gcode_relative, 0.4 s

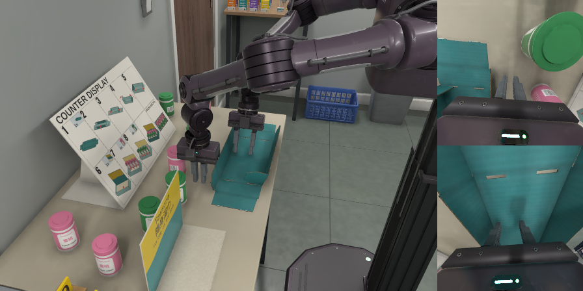R 453 -14 16, 1 38 -93, -100 2 0, 40. L 547 170 28, 0 0 -100, 100 -2 0, 13. Base. Camera 295 966 712, 20 -80 -57, -97 -24 0

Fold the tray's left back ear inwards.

T1 G91 G1 X-0.3 Y0.0 Z0.1 A0.0 B0.0 C0.0 S39.8
T2 G91 G1 X-58.3 Y-1.3 Z-6.1
